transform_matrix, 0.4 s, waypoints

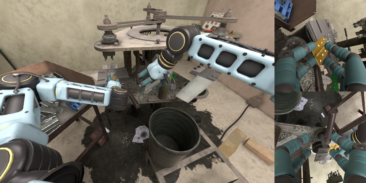R 473 178 297, 9 44 -89, -78 59 21, 39, tips 19 -28 131, 19 28 131, -19 28 131, -19 -28 131. L 471 400 218, 57 74 -35, 56 -4 83, 15, tips 18 16 131, 19 -16 131, -19 -16 130, -19 16 131. Base. Head 29 40. Camera 128 43 573, 67 36 -65, 48 -88 0
right matrix: -0.614 -0.784 0.094 0.473 -0.679 0.585 0.443 0.178 -0.402 0.208 -0.892 0.297; gripper: 0.039; thumb: 0.019 -0.028 0.131; index: 0.019 0.028 0.131; middle: -0.019 0.028 0.131; ring: -0.019 -0.028 0.131
left matrix: -0.599 0.558 0.575 0.471 0.672 -0.040 0.740 0.400 0.436 0.829 -0.351 0.218; gripper: 0.015; thumb: 0.018 0.016 0.131; index: 0.019 -0.016 0.131; middle: -0.019 -0.016 0.130; ring: -0.019 0.016 0.131
base: 0.000 0.000 0.000
head: 0.499 0.701

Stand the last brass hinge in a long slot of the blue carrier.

right matrix: -0.614 -0.784 0.093 0.472 -0.679 0.585 0.443 0.178 -0.402 0.209 -0.892 0.297; gripper: 0.040
left matrix: -0.836 0.209 0.507 0.478 0.549 0.316 0.774 0.396 0.002 0.925 -0.379 0.194
head: 0.500 0.702
